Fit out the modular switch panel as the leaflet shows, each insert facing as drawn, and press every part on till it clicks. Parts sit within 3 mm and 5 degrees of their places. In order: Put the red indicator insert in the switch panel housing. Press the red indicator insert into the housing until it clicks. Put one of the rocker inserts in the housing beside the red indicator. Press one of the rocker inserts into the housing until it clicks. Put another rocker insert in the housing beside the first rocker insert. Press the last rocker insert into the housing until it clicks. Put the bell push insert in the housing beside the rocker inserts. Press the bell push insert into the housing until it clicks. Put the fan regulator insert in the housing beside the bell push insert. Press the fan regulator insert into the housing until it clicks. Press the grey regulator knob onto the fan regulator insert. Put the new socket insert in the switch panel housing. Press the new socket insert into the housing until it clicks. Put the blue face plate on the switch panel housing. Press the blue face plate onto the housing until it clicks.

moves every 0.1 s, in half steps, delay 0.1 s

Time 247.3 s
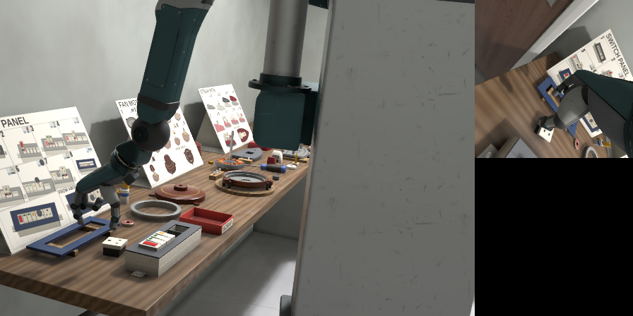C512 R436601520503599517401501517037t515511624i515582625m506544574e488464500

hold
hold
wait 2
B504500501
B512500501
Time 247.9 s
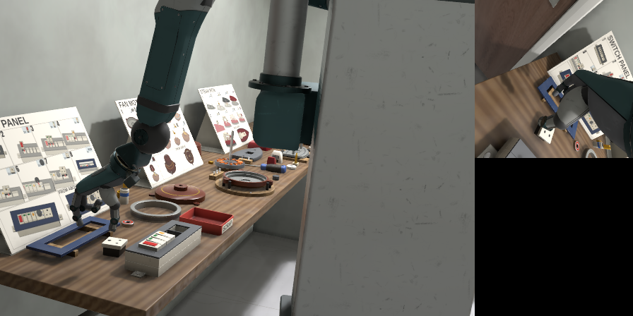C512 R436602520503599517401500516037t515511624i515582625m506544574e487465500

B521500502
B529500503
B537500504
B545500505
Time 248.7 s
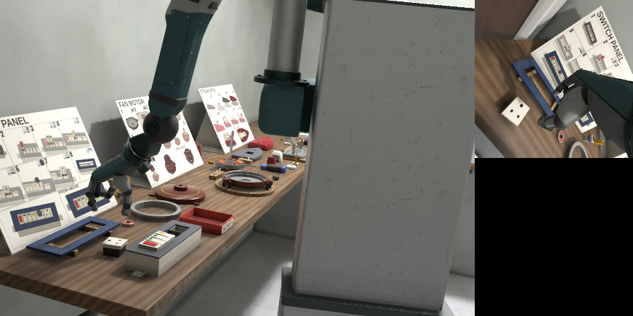C512 R437602548503598517401500514037t515511624i515582625m506544574e489465527

B570501507
B573500506
B574501508
B574501509
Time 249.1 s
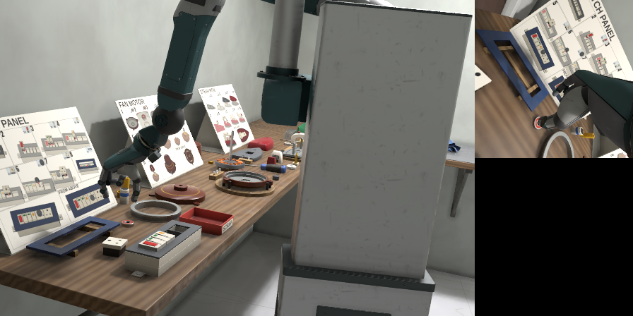C512 R438602575502599517401500512037t515511624i515582625m506544574e490465554

B573501508
B571500506
B568500507
B564500507
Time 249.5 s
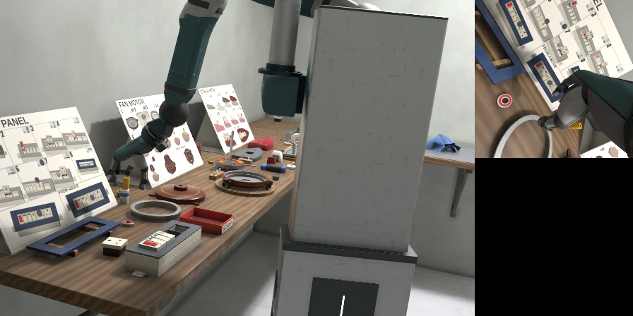C512 R437602602502599517400500510037t515511624i515582625m506544574e490465582

B559500507
B552500506
B546500506
B539500505
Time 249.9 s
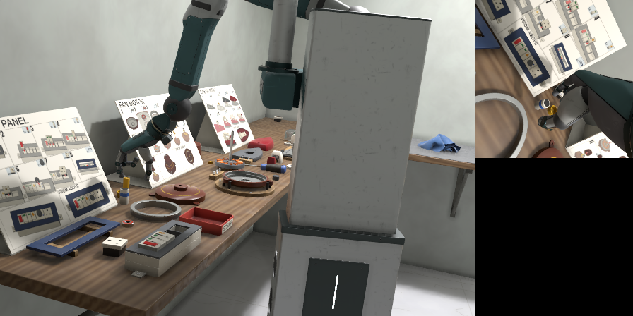C512 R437602623502599517400500508037t515511624i515582625m506544574e490465606

B531500504
B522500503
B514500502
hold
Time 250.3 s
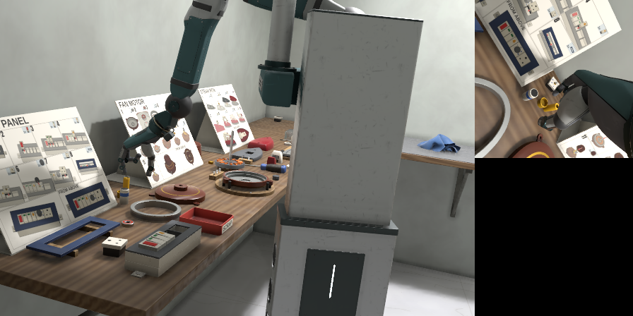C512 R436602634501599517400500507037t515511624i515582625m506544574e490465618

hold
hold
hold
hold
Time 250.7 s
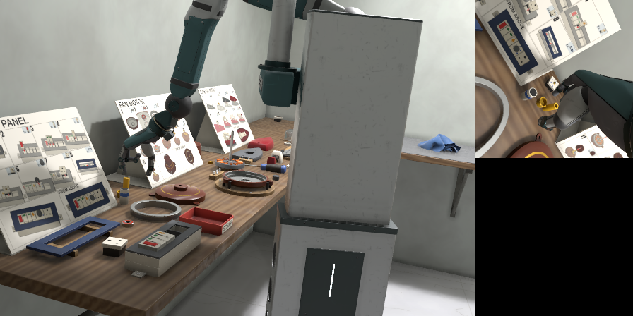C512 R436602634501599517400500507037t515511624i515582625m506544574e490465620

R476504506
R450506510
R425512515
R409514518
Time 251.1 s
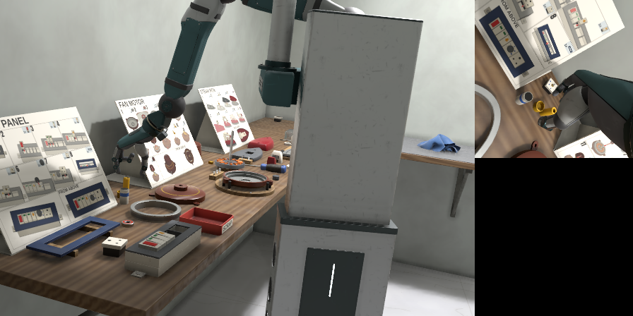C512 R430603636502599517400500506037t515511624i515582625m506544574e489467620

R402514520499500502500
R406514518
R425512515
R447510510499500502500
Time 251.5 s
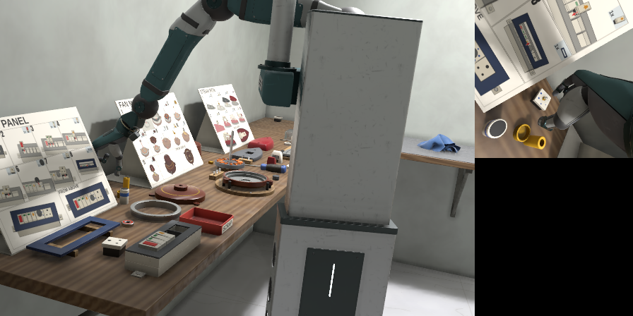C512 R410606640502599516400501506037t515511624i515582625m506544574e487479620

R472504505
hold
R500500500
hold
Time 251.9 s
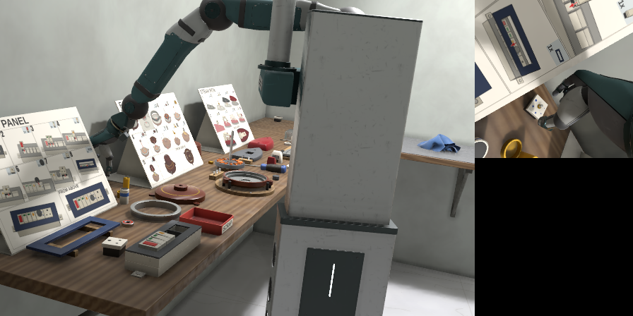C512 R405607641501599516400500507037t515511624i515582625m506544574e486485619

hold
hold
R497514500
R494530498
R496540499
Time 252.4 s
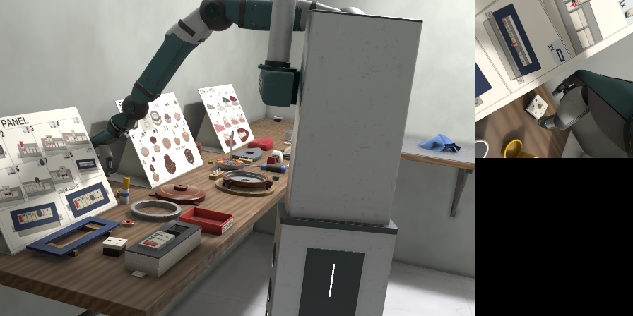C512 R405608641501599516400500507037t515511624i515582625m506544574e486486619

R498536499
R501530498
R501524498
R500514500
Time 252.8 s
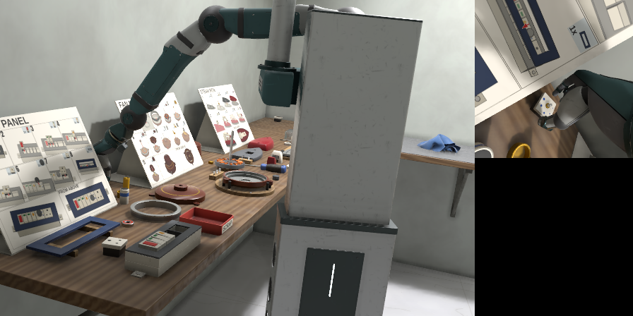C512 R404615641501599516400500507037t515511624i515582625m506544574e486494619

hold
hold
Rt500505500i500495500
hold
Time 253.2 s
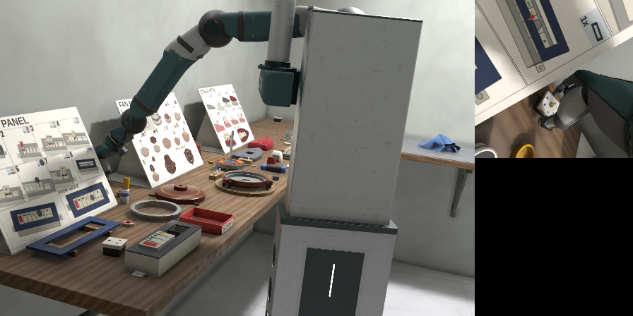C512 R404617641501599516400500507037t515511624i515582625m506544574e486496619

Rt500505500i500495500
Rt500504500i500495500
Rt500504500i500495500
Ri500495500
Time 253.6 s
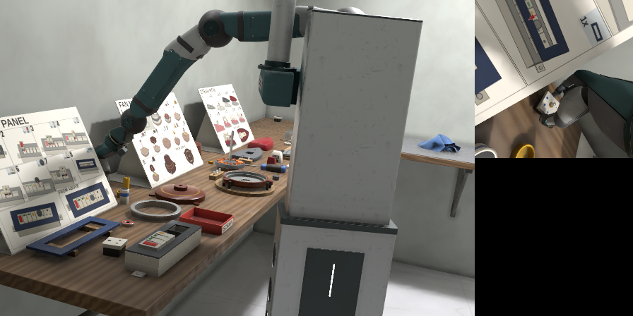C512 R404617641501599516400500507028t515517624i515576625m506544574e486496619

Rt499500500i500499500
Rt500505499i501494499m500500499
Rt500510498i501489498m500500497
Rt501513498i501487498
Ri501488498m500500497
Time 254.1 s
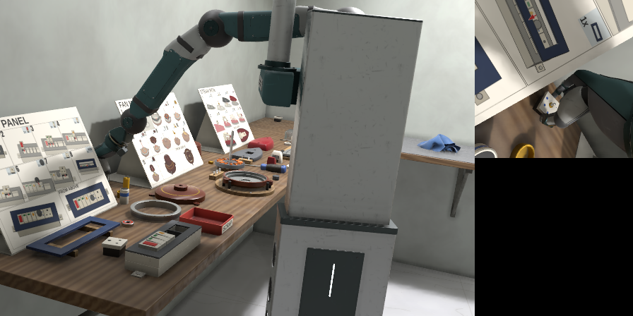C512 R404617641501599516400500507026t515518624i515574625m506544573e486496619

Rt501514498i501487497m500500497
Ri502487497m500500497
Rm500500497
hold
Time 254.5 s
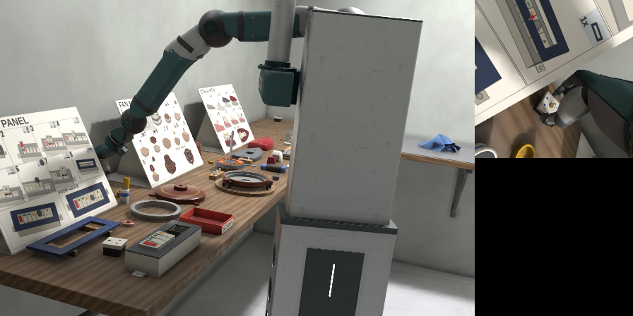C512 R404617641501599516400500507025t515518624i515573625m506544569e486496619

Rm500500497
hold
Rm500500497
hold
hold
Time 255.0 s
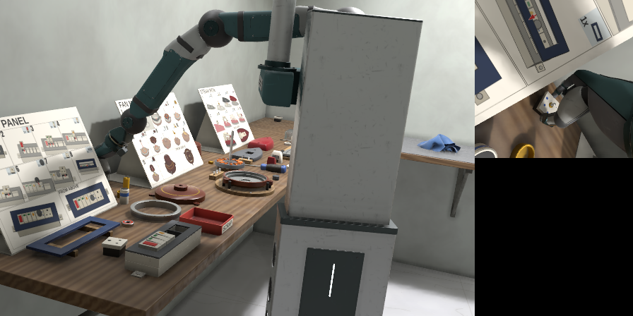C512 R404617641501599516400500507025t515518624i516573625m506544565e486496619

R503470500497504500500m500501499
R507442501491510498500
R520424507480528493500
R536426510466546487500
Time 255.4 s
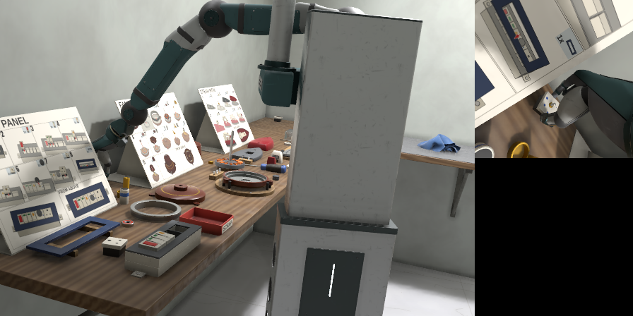C512 R405610640503599512401501512026t515518624i516573625m506545563e486490619

R545442512459560484500
R551462511459566481500
R552478513460568479500
R552486513464570480500
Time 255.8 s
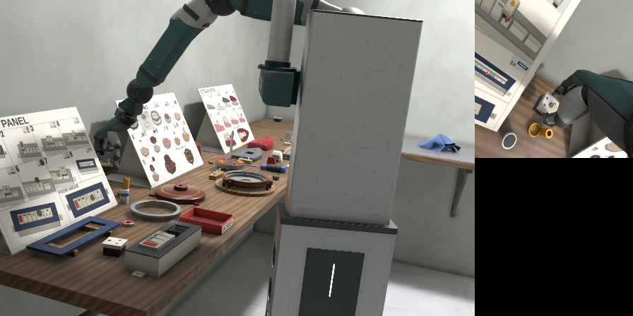C512 R415599641511597480415520549026t515518624i516573625m506545563e488475622

R553492511467570480500
R553496511470572480500
R555500510472572477500
R555502510475572477500t502514498i501487498
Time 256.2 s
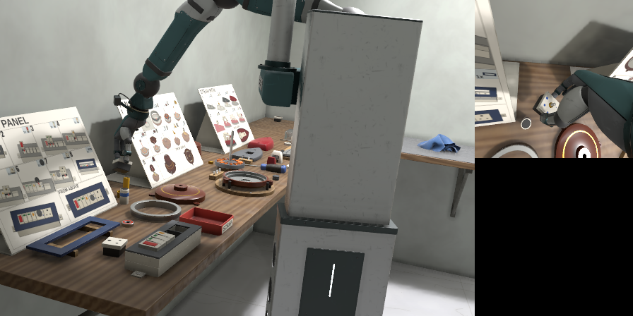C512 R425597642507588453453544577026t515518624i516573625m506545563e490470626

R556502508478572476500
R556502505482574475500
R556500505485574474500
R556500505489574473500
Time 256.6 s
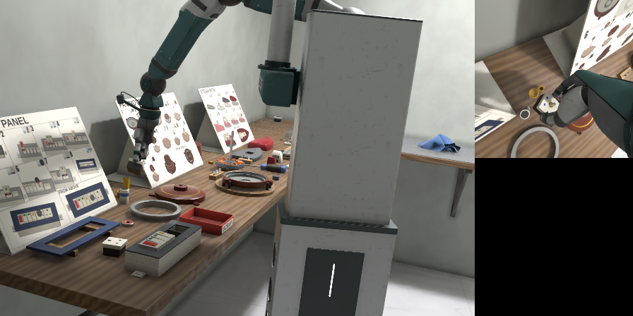C512 R436597643492580441505559580025t516519624i515574626m506545563e492468629

R556500505492574469500
R556500502495572469500
R555498500499572467500
R555498500501572464500
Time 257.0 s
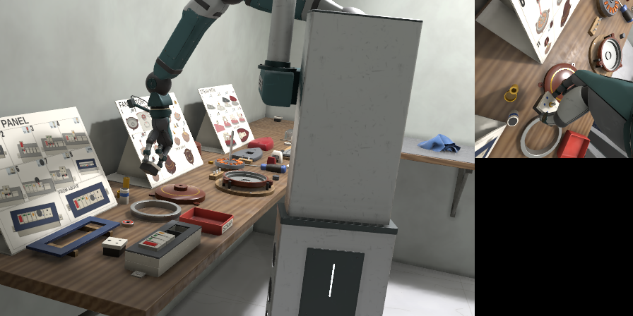C512 R448597644478581445556557560025t516519624i515574626m506545563e493467631

R552498500504570464500
R552498500508568462500
R552498497511568459500
R551498499515566458500
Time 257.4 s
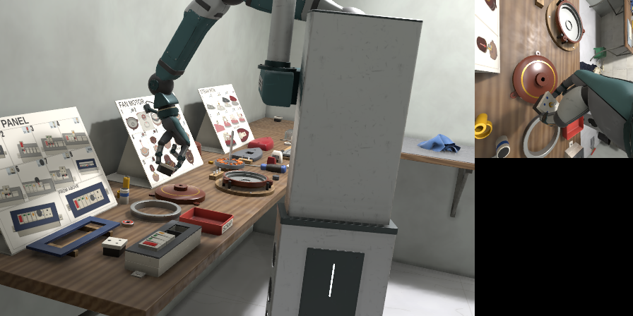C512 R459597645476589461590535524025t516519624i515574626m506545563e494467632

R548500499518562457500
R545500499518556460500
R535500498517544467500
R525500498512530476500
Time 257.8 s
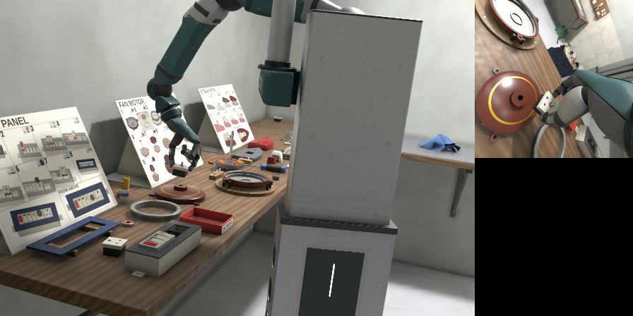C512 R469597645490597480599507484025t516519624i515574626m506545563e493471633

R511500499506516487500
hold
hold
hold
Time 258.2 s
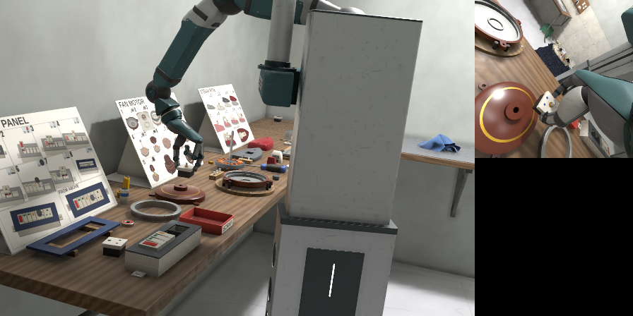C512 R472597645496599485597500475025t516519624i515574626m506545563e493474633

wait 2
B495500500
B487500499
R503498497 B476500498
B467500497
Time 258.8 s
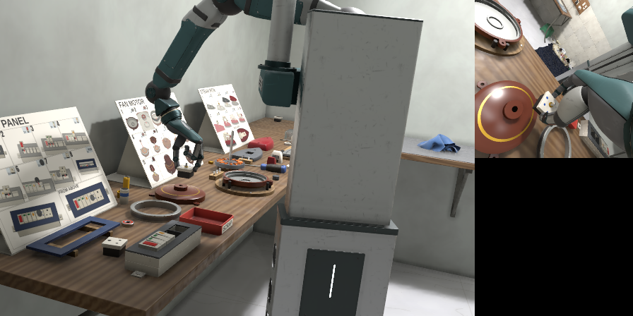C512 R472597644496599485597500475025t516519624i515574626m506545563e493474631

B458500496
Rt500513498 B450500496
B442500495
B437500495
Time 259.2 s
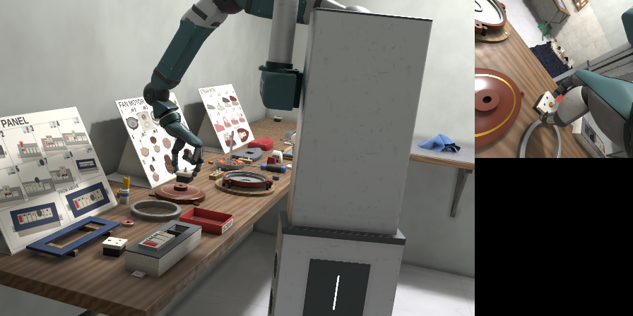C512 R472597628496599485597500474025t516519624i515574626m506545563e493474615

B432501494
B429501494
B428501495
B428500496
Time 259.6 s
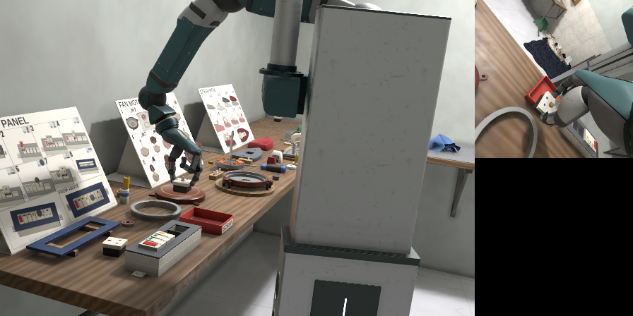C512 R473597602496599485596500472025t516519624i515573626m506545563e494474589

B429500495
B431500494
B436500494
B442500495
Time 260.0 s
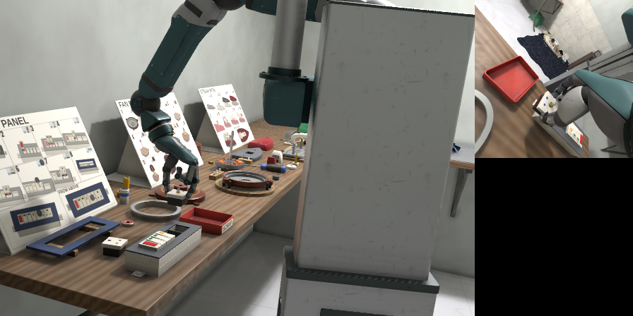C512 R473597573496599485596500471025t516519624i515573626m506545563e493474560

B449500496
B456500496
R500500503 B464500497
B474500498
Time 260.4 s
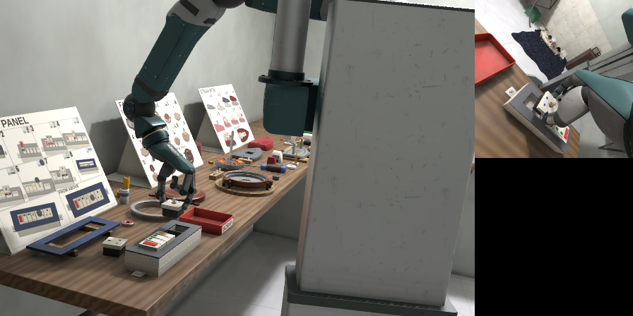C512 R473597552495599485595500470025t516519624i515573626m506545563e493474539

B484500499
hold
hold
hold
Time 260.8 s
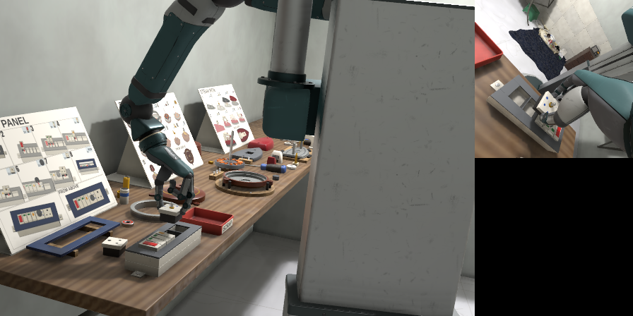C512 R473597545495599485595500469025t516519624i515573626m506545563e493474532

hold
hold
R501512498
R503522500500500497500
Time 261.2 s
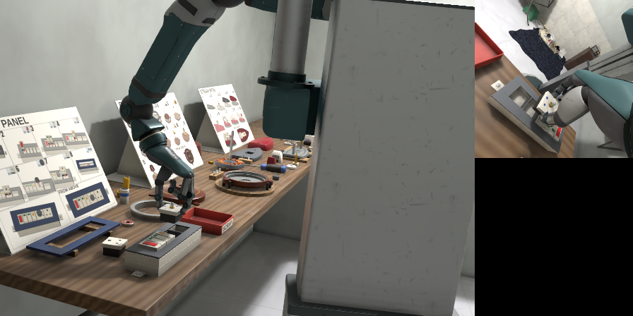C512 R473597545495599485595500469025t516519624i515573626m506545563e493474532

R503526500
R502522501500500497500
R500514500
R500504500500500500500
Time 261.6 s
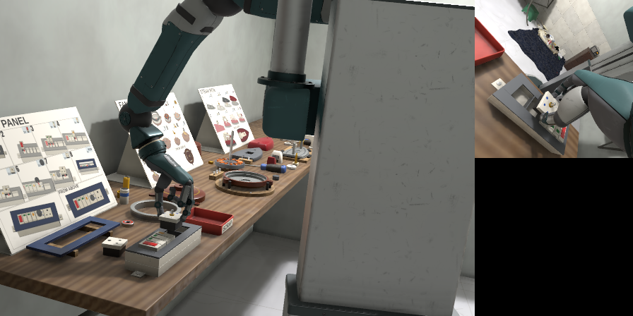C512 R473602545497599485595498469025t516519624i515573626m506545563e492479533

R502500501
hold
hold
R500502500503502500500
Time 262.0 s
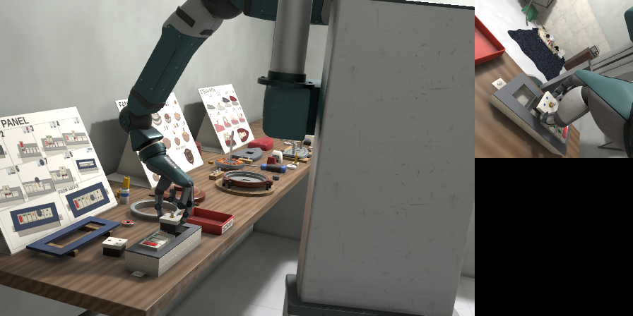C512 R473603545497599484595498469025t516519624i515573626m506545563e492479533

R502508501
R502512501
R502512501
R500510500
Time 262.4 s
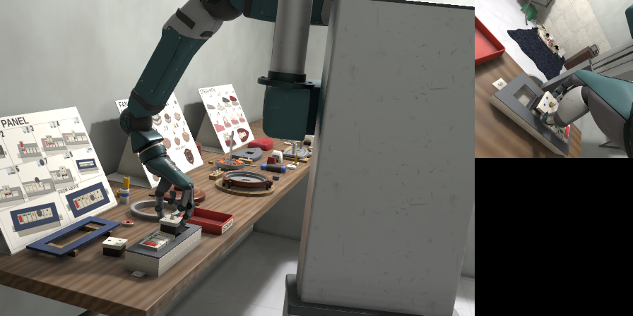C512 R473604546497599485595498468025t516519624i515573626m506545563e492481533

R501508498
R501508498
R500508500
R502510501
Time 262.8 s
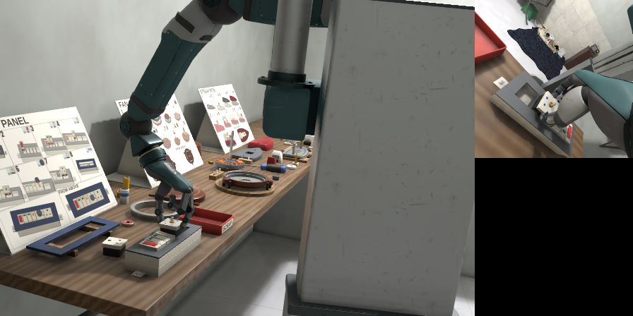C512 R473606546497599485595498468025t516519624i515573626m506545563e492482533

R502514501
R500514500
R501512498
R501508498
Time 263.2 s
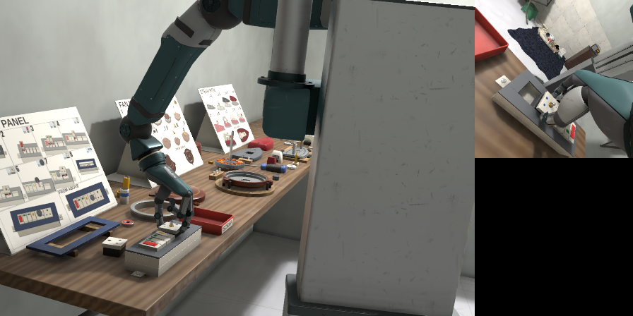C512 R473609546497599485595498468026t516518624i515573626m506545563e492485533

hold
hold
hold
Rt500507499i501493499
Rt500501500i500500501
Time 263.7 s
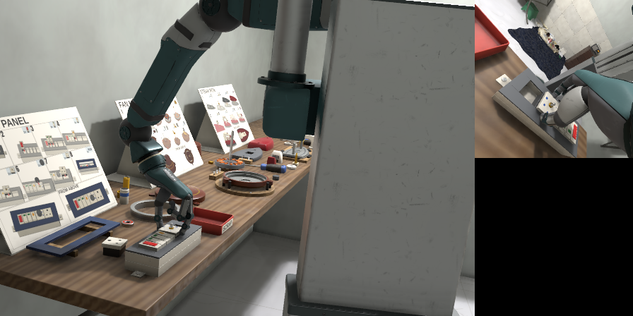C512 R473610546497599485595498468026t516518624i515573626m506545563e492486533

R500498500500500500500t500498500i500502500
Rt500496500i500504500
R500500500t500495500i500506499m500499503
Rm500500506
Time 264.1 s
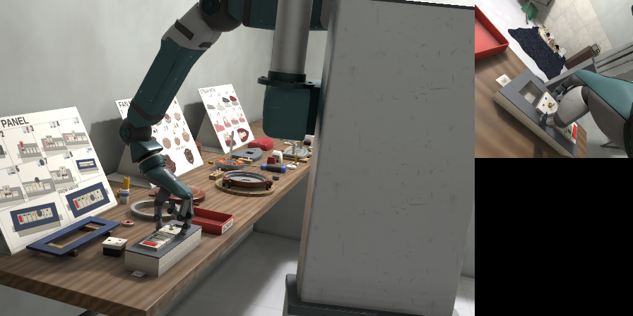C512 R473610546497599485595498468030t516515625i515576626m506545563e492486533

Rt500499500m500499507
Rm500500506
R501490498m500500505
R501472498500500503500i500499500
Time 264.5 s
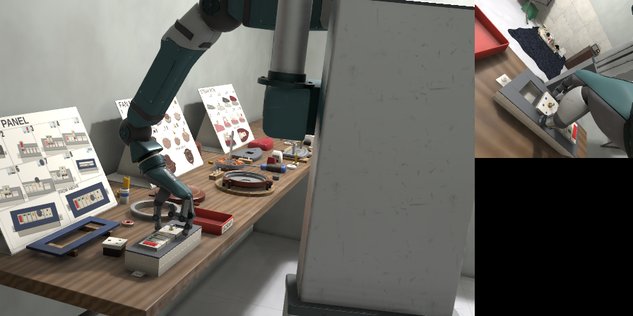C512 R473610546497599485595498468034t516513625i515580625m506544571e492486533

R501470498502500504500m500500502
R501484498
R500498497
hold
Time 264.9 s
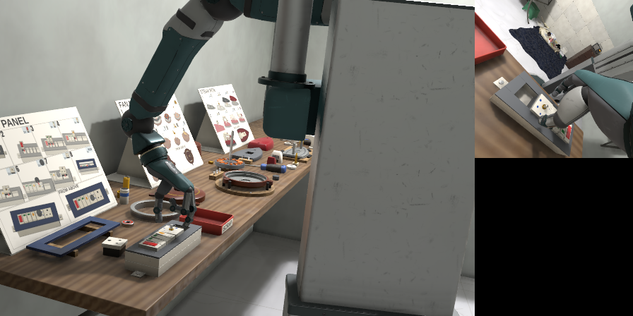C512 R473605545495599486595500468034t516513625i515580625m506544574e492480533

Rt499512500i500488500
hold
Rt500511500i500490500
Rt501510498i501489498m500500499
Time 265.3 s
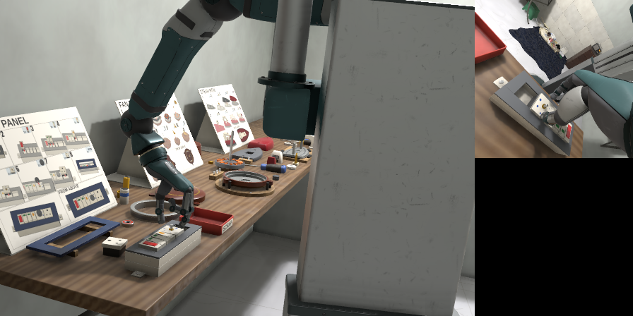C512 R473605545495599486595500468019t515523625i515570625m506544574e492480533

Rt500503500i500498500m500500501
Rt501512497i502487497m500500499
R501502498t500498501i500502501m500500501
R501506498i500504501
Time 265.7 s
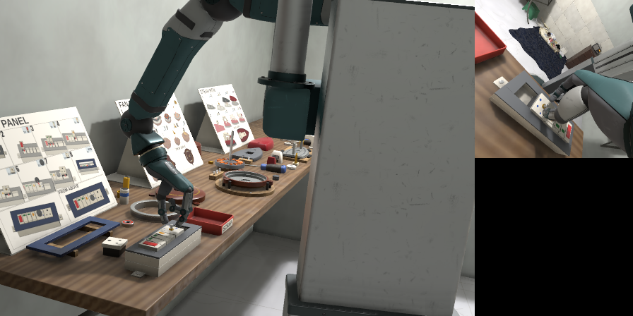C512 R473605545495599486595500468005t516532623i516560624m506544573e492480533

R500510500
R500512500i499503500
R502512501
R502512501
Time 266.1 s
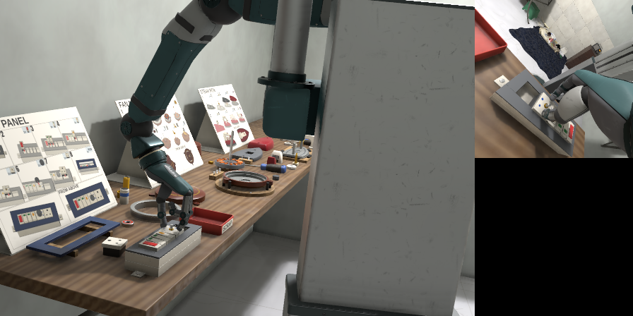C512 R473607545495599486595500468013t515527625i515566625m507544574e492482533

R502514501
R500518500
R500520500t501500500
R501518498i500499500
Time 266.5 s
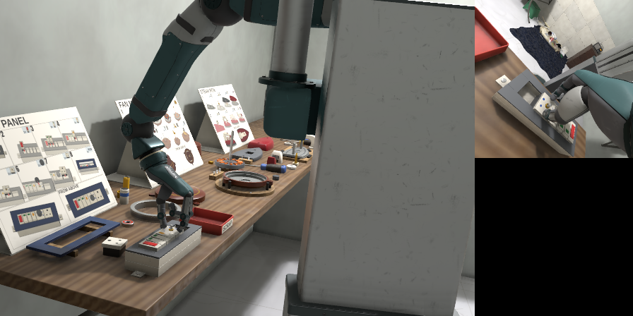C512 R473608546494599487595501468013t513528624i515568625m507544574e492483533

R503514497t503496500i501502500
R501504496t504495500
R500494494t504495501
R498486496t504496501
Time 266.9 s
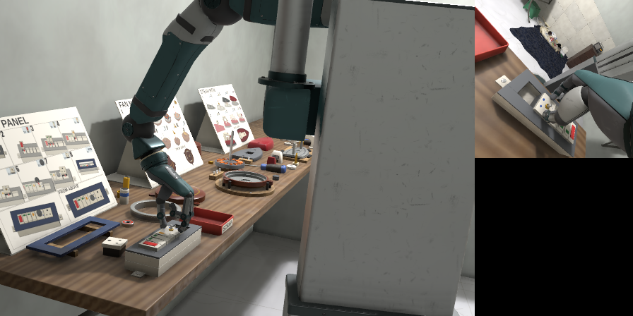C512 R473608546494599487595501468016t514525624i516569625m507544574e492483533

R500484497t500499501i499500500
Rt499501500
hold
Rt499501500
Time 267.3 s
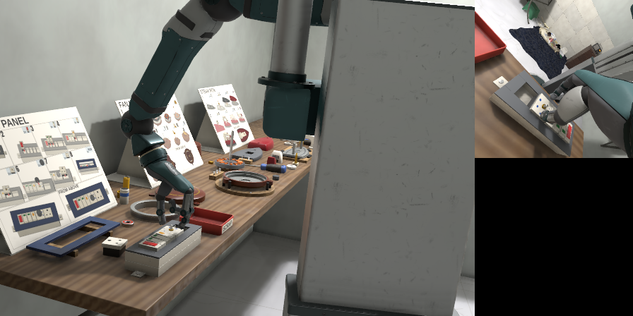C512 R473606545495599487595500468019t516523625i515570625m507544574e492481533

hold
Rt499500500i500502500
Rt499492501i501511502m499501511
Rt500479502i503522502m498510532
Rt500470500i506529500m497536547
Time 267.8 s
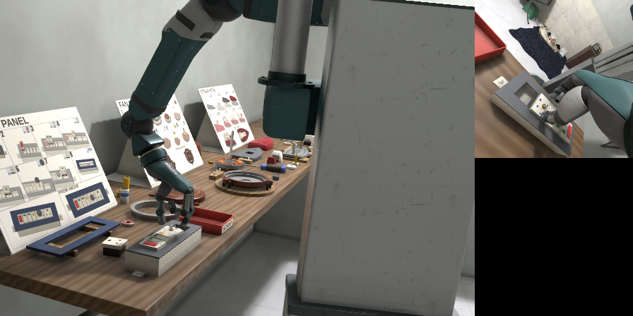C512 R473606545495599486595500468025t515520625i515576627m506543581e492481533

Rt501472497i504523497m500558538
Ri506514497m502546519
Rt500492498m503529502
Rm501513499
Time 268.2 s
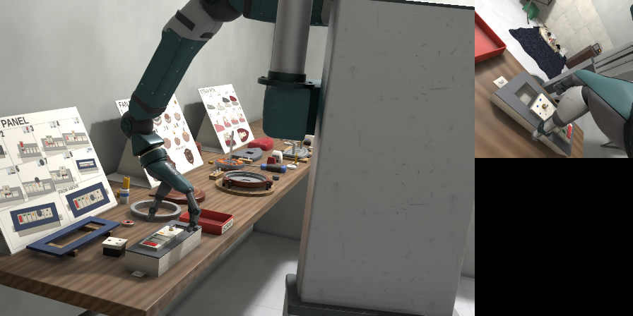C512 R473606545495599486595500468095t515489624i522602625m506597626e492481533

hold
hold
R498480506495492509500t500511501i500488501m500488500
R495464512492480519500
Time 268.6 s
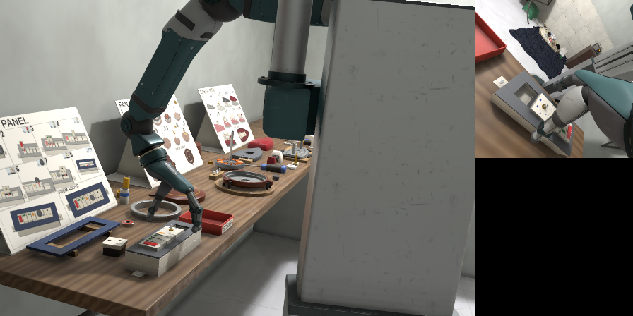C512 R473606545495599486595500468096t515488623i524605625m506606625e492481533

R490462521487466534500t500514501i500488500m500488500
R488474527485452542500t500512500i500490499m500488500
R483482530487442547500t500512500i500489500m500488500
R481488531491438548500t500512500i500488500m500488500
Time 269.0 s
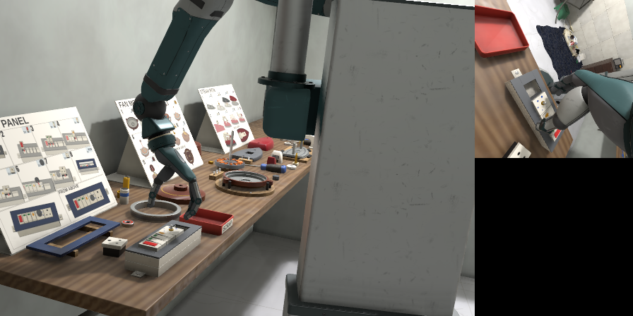C512 R470599549476593473597523494068t515505625i524588625m506589625e495469535

R481492529495434546500t500511500i500489500m500488500
R481494529501432543500t500504500i500498500m500498500
R478496529505430541500t501518497i499492499m500492498
R478498529509430536500t500503500i500497500m500497500
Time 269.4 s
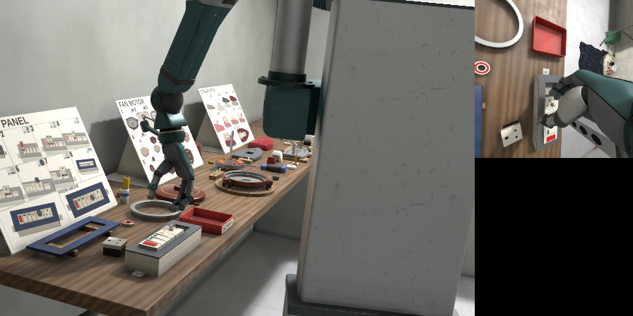C512 R466597555465583456577552536047t515516624i524578625m506578625e500462538

R477500528514430533500t500502500m500497500
R477500528517430530500t499495501
R478498526521428528500
R477498525525428523500
